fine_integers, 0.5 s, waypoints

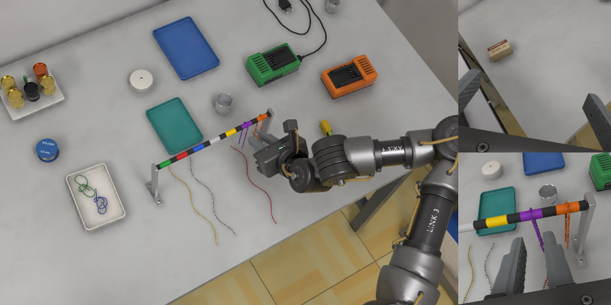R 572 -261 163, 79 13 -60, 16 -99 1, 20. L 282 541 204, 80 -29 -52, -54 -72 -43, 110. Camera 27 201 1511, 36 -26 -90, -39 -91 10
57210,-26117,16319,-27366,-2303,-13777,1966,28239,54138,20394,-24164,11246,-14827,11000

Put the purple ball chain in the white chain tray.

60841,-25554,13166,-27318,-2239,-13716,1966,28248,54149,20382,-24167,11240,-14822,11000
